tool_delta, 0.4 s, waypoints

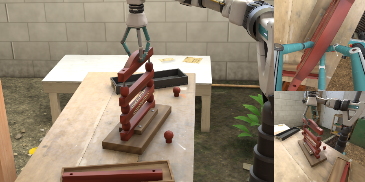R -16 573 1689, 0 100 0, 93 0 -36, 17, tips 0 -22 198, 4 11 195, -3 11 195. Base. Camera 1612, -1 39 92, 100 4 0

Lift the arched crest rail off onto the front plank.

R502500469500500500525t500539484i468474480m531471478 B500500500
